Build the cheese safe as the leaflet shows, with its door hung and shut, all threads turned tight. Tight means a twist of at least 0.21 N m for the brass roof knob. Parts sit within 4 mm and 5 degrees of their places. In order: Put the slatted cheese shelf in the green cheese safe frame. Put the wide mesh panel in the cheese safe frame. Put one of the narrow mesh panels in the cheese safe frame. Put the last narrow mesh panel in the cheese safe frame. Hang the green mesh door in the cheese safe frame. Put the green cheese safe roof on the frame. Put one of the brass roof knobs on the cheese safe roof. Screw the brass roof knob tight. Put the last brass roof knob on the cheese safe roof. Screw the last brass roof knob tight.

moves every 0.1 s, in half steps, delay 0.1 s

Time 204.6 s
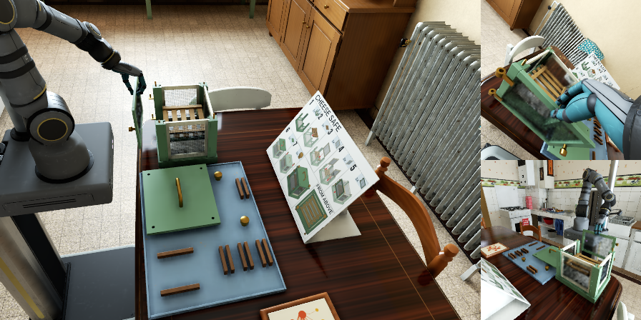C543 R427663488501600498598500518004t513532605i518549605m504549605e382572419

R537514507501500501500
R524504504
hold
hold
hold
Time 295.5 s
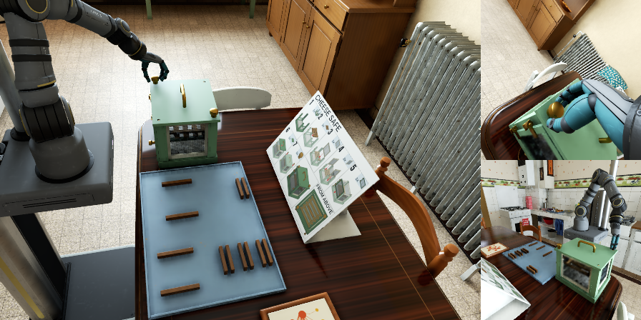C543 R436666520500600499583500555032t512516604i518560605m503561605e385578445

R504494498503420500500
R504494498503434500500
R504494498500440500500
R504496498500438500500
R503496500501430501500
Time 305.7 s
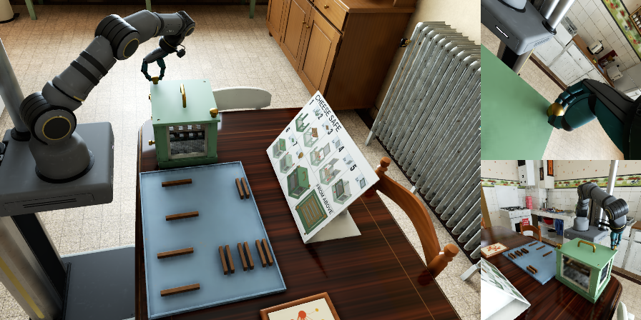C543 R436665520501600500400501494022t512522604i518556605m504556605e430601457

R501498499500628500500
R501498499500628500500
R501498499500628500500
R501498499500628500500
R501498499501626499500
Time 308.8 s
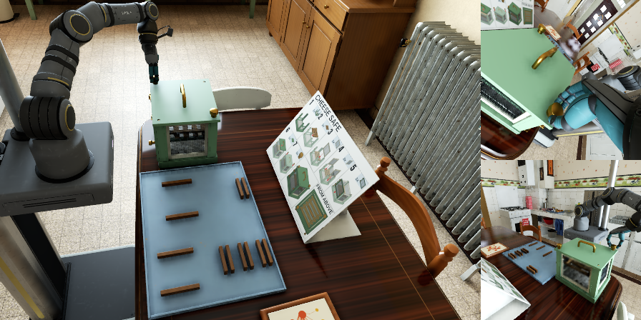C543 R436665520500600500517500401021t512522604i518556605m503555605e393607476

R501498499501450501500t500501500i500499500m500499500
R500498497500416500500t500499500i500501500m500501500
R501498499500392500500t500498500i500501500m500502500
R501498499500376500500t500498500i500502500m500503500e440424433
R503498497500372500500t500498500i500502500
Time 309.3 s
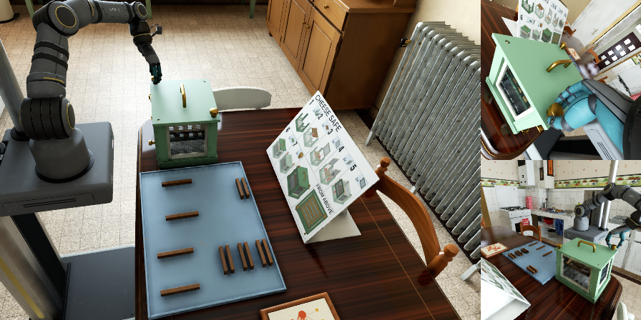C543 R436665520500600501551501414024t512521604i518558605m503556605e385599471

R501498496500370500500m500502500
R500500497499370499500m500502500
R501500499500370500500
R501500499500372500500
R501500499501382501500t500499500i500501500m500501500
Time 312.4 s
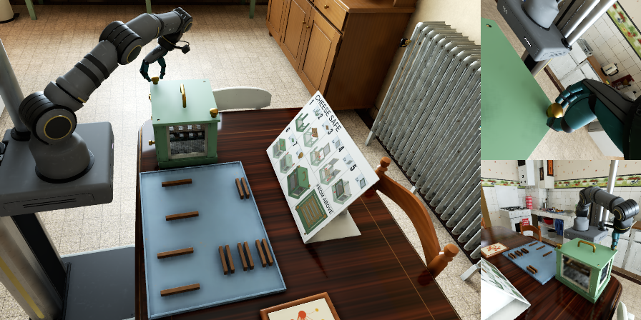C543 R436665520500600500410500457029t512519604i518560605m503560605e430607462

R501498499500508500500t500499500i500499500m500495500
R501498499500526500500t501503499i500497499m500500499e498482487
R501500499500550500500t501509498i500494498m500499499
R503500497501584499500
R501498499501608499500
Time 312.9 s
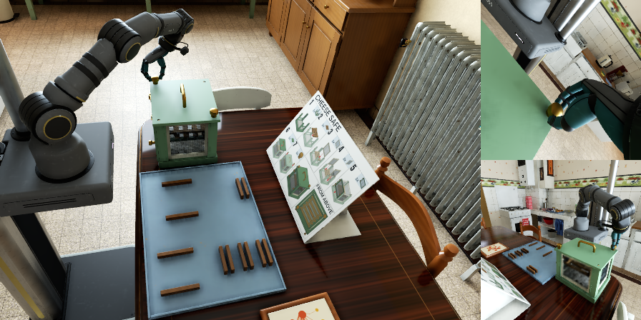C543 R436665520500600500404500472023t512522604i518557605m503556605e430604460

R500498497500624500500i499493499m500498500
R500498497501628501500t502509498
R501498499501628501500t502511497i499492498m501497499
R501498499501628501500
R501500499500628500500t503513497i499491498m500497499
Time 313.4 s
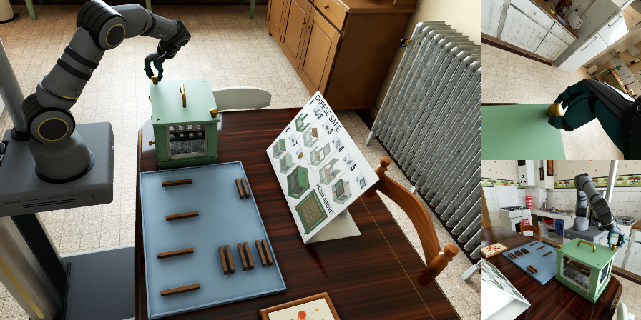C543 R436665520500600500421500562021t512522604i518556605m503555605e425586443

R501498499500624500500
R501498499501610499500
R501500499501594499500
R501500499499582499500
R501500499500574500500
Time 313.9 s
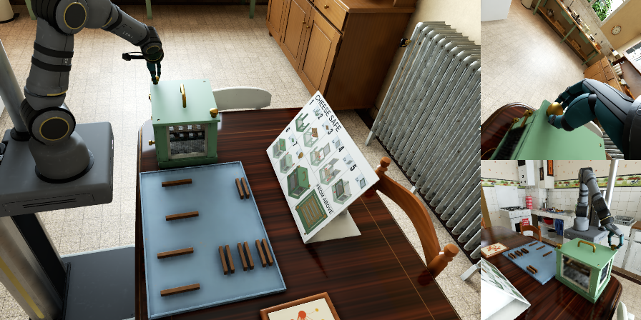C543 R436665520500600499504501600021t512522604i518557606m503555605e408576435

R500500500500568500500
R500500500500566500500
R500500500500566500500
R501500499500576500500e440508532
R503500500500588497500
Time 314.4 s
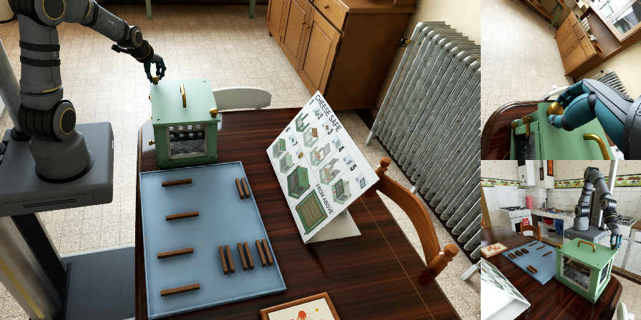C543 R436665520499600499556501583021t512523604i518557606m503555605e397575437

R503500500498602496500
R503498500498616496500
R503498500499624499500
R503500500499628499500
R501500499499630499500
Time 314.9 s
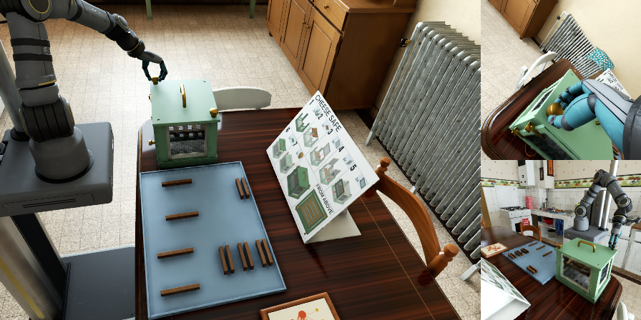C543 R436665520499600500599501515021t512522604i518556606m503555605e383581450

R501500499500630500500
R501500499500630500500
R501500499499628501500
R501500499497620503500
R501500499499598504500
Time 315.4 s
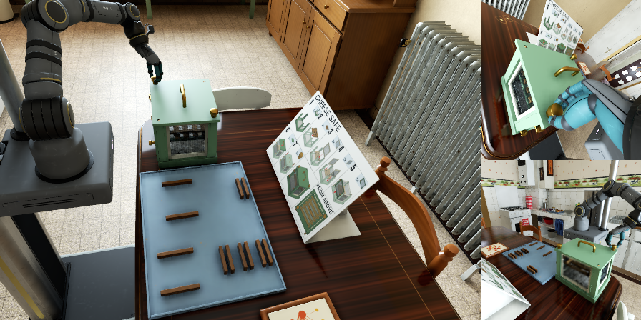C543 R436665520501600501563500422021t511522604i518556606m503555605e384598470

R501500499500570503500
R500500497500538503500
hold
hold
hold
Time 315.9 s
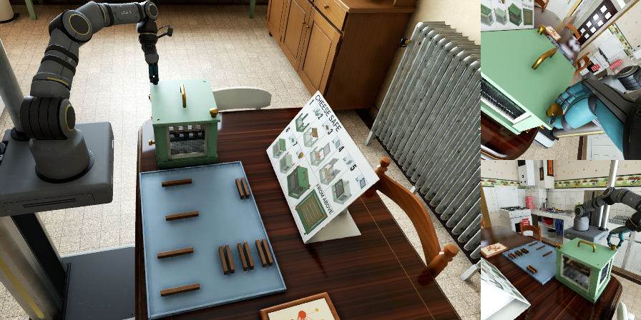C543 R436665520501600500517500401021t512522604i518556606m503555605e393607476

R501500499500478503500t502508498i500494498m500498499
R501500499500450500500t500501500i500499500m500499500
R501500499500416500500t500499500i500501500m500501500
R503498497500392500500t499499500i500501500m500502500
R503500497500376500500t499498500i500502500m500503500
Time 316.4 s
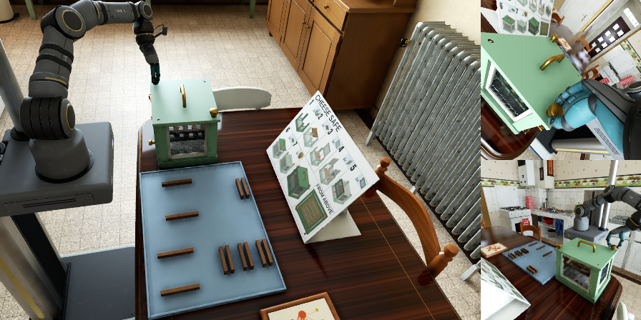C543 R436665520500600500543500410023t512521605i518557606m503555605e388603473

R500500497500372500500t499498500i500503500m500503500
R500500497500370500500t500497500i500504500m500504500
R501500499499370499500t500497500
R500500500499370499500t500498500
R499500499500372500500t501500500
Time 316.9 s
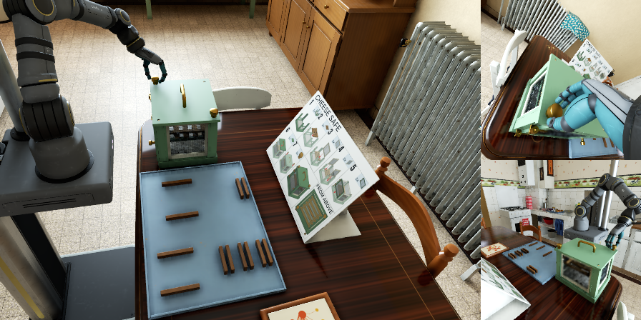C543 R437665520500600500599500489031t512517605i518561606m503560605e381584455

R499500499501382501500
R500500497500390503500i500499500m501500500
R501500499500404500500
R504498498500418500500
R504496498503432500500
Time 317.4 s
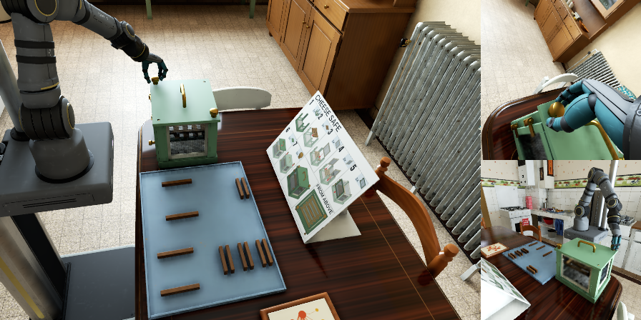C543 R436666520500600498568501574032t513517605i518561606m503561605e393575440

R504496498501436501500
R504496498501434501500
R503496500501428501500
R503496500503422503500
R501496501502412504500
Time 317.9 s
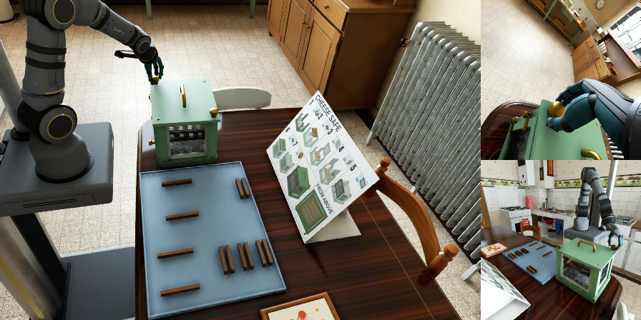C543 R436666519502600498518501598032t513517605i518561606m504561605e405575435

R503496503502396504500
R501496501502380504500
R503496500502372504500e581556543
R504498498500372503500
R503498497500372503500
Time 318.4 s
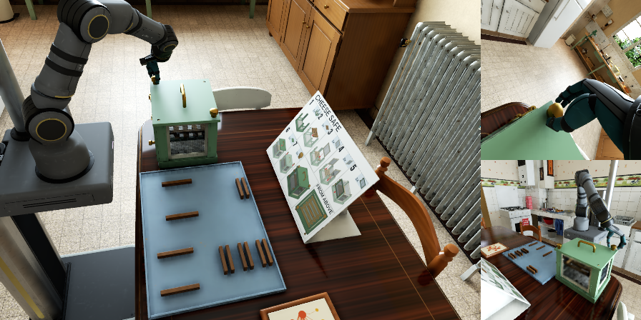C543 R436666520502600500438501578032t513517605i518561606m504561605e422583439

R503500497499372501500
R503500497499372501500
R503500497499382501500
R503498497499402501500
R500498497497430500500
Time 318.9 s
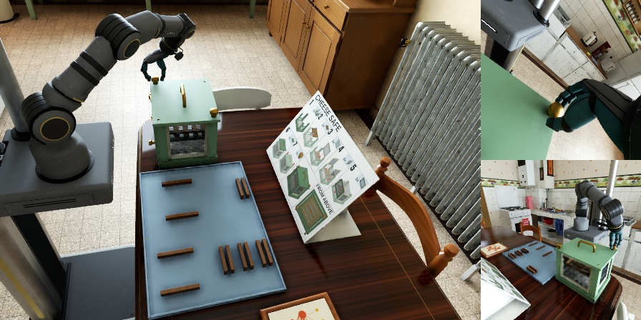C543 R436666520500600502401501487032t513517605i518561606m504561605e432601455

R500498497497462500500
hold
hold
hold
R501498499500502500500t500505500i500494499m500496500
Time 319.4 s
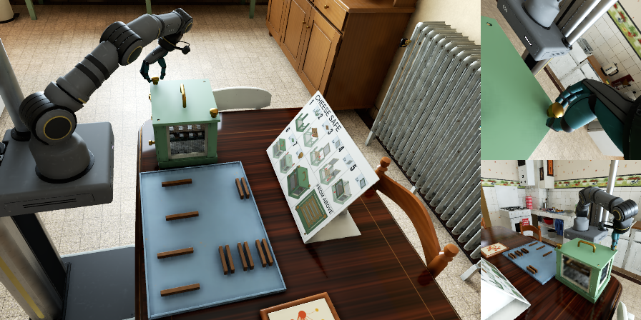C543 R436666520500600501410500457032t513517605i518561606m504561605e430607462

Rt500506500i500493499
R501498499500504500500i500494500m500495500
R501500499500508500500t500505500i499500500m500495500
R501500499500528500500t500501500i500498500m499500500
R501500499500550500500t501506498i500495498m500500499
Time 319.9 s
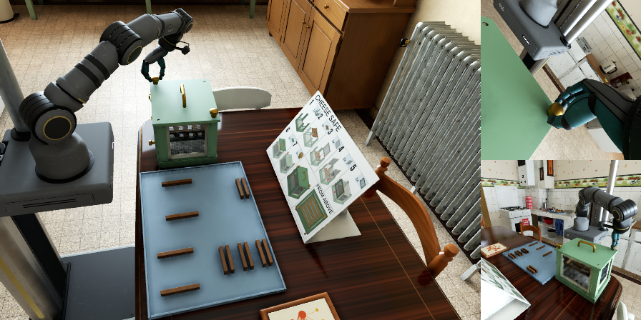C543 R436666520500600501408500461023t513522605i518558606m504556606e431607461

R501498496500582500500t501509497i500492498m500499499
R500498497500608500500m500498499
R500498497501624501500t502510497i499492498m500497499e478414421
R500498497501628501500t503511497i499491498
R500498497500628500500t503512497
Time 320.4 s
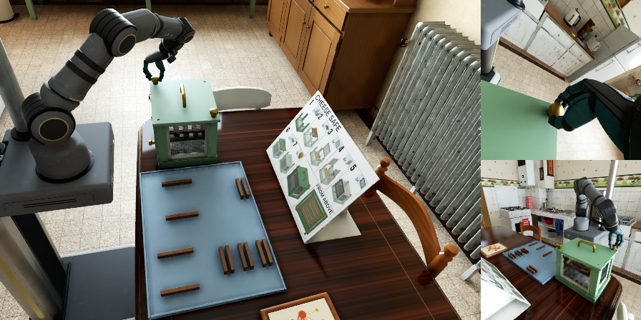C543 R436666520500600500406500535022t512522604i518557605m503556604e431594449

R500498497500628500500
R500498497501628499500
R500498497501626499500
R500498497501610499500
R500500497500594500500
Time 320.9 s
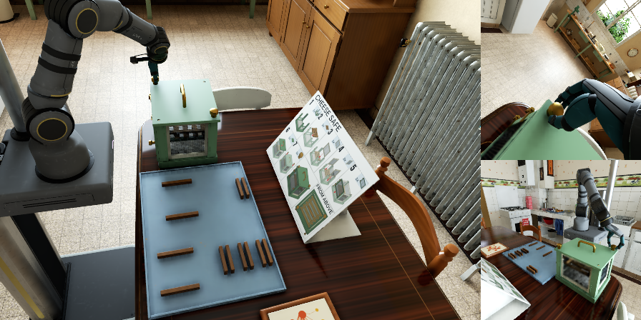C543 R436666520501600499481501598022t512522604i518557606m503556604e415578436

R500500497500582500500
R501500499500574500500
R500498500501566499500
R500500500500562500500
R500498500500562500500
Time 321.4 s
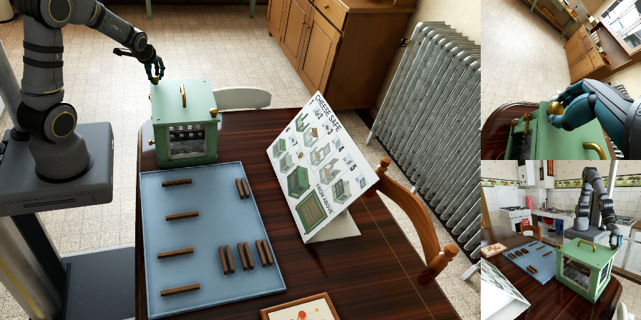C543 R436666520500600499542501591021t512523604i518557606m503556605e401575436

R500500500499572499500
R500500500500588497500
R503498500498604496500e435524554
R503498500498616496500
R503498500498624496500
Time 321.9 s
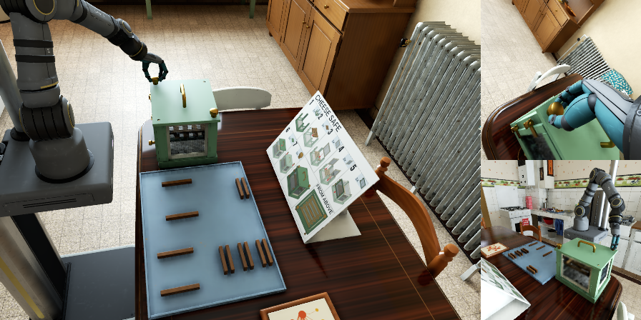C543 R436666520499600499590501544021t512523604i518557606m503556604e389577443

R503498500499628499500
R503498500499628499500
R501498499499628499500
R501498499499628499500
R501498499499628501500t504513497
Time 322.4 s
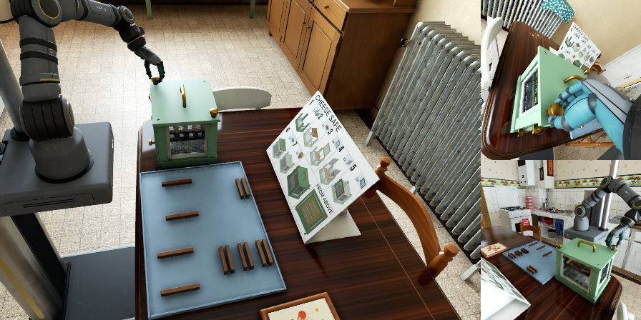C543 R436666520500600500584500446022t512522604i518556606m503556604e382590462

R501498499499620501500
R501498499499600501500
R501498499499572501500
R501498499499540501500
hold
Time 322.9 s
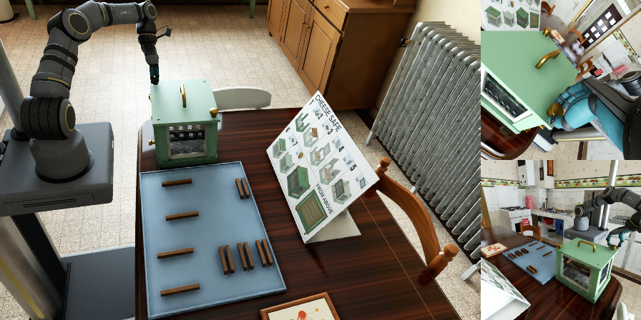C543 R436666520500600500520500402022t512522604i518557606m503556605e392606475

hold
hold
R501498499500478503500t503508498i500494498m500499499
R501498499501452501500t501502500i500499500m500499500
R501498499500422500500t500499500i500501500m500501500
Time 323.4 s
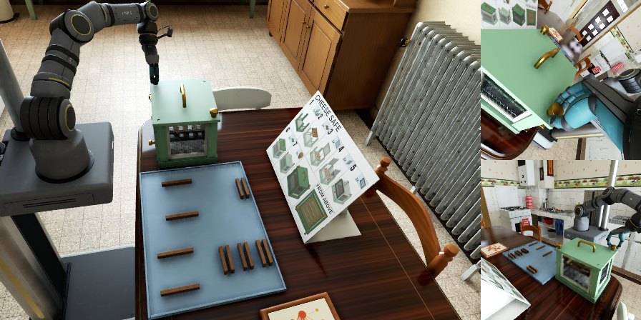C543 R436666520499600500520500402022t512522604i518557606m503556604e394607476

R501498499500404500500t499498500i500501500m500502500
R501498499500394500500t499498500i500502500m500502500
R500498497500392500500t499498500i500503500m500503500e454432438
R500498497500392500500t499497500i500503500
R500500497500392500500
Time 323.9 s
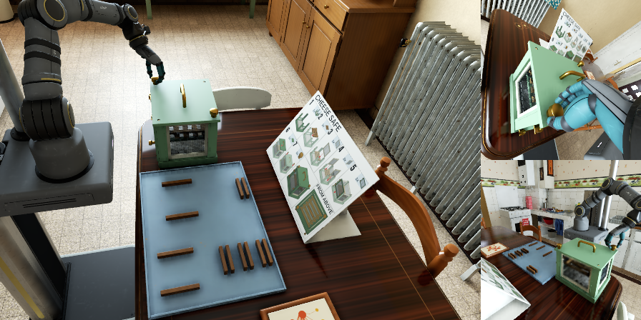C543 R436666520499600499586501448028t512519605i518560606m503559605e383593466

R501500499501390499500t500499500
R500500497501390499500
R499498499500392500500t501500500m500501501
R499500499500394500500
R501498499501398501500
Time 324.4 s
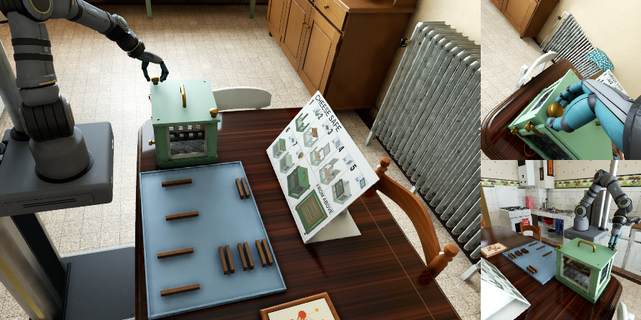C543 R436666520500600499597500525031t512517605i518561606m503560605e384580448

R501500499501404501500
R504498498501416501500
R504496498501428501500
R506494500503448500500
R504496498503472500500
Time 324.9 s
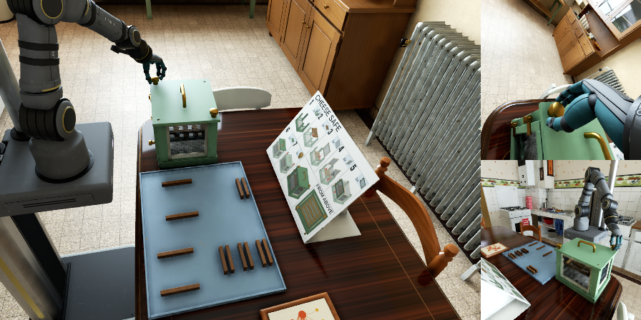C543 R436666520501600498554501584031t513517604i518561606m503561606e396575438

R503498500501490501500
hold
hold
hold
Rt500505500i500494500m500494500
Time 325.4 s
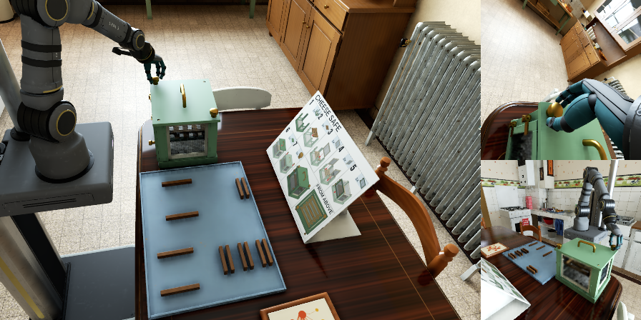C543 R436666520501600499543500590031t513517604i518561606m503561606e399575436

R501498499500502500500
R501498499500504500500t500505500i500493500m500494500
R501498499500510500500t500502499i500497499m500499499
R500500497499528501500t501506499i499495499m500499499
R500502497499548501500t501511497i499492497m501498498
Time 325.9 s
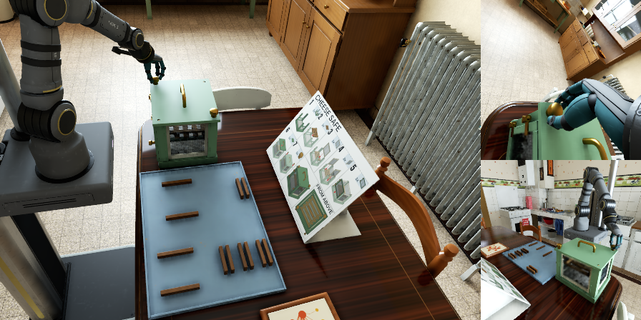C543 R436666520501600499547500588023t513520604i518557606m503556605e399575437

R501500499500572500500t501512497i499491497m501497499
R501498499501588499500m500496499
R503498500500600497500t502510498
R504498498500606497500t503510498
R503498497500610497500e448542569
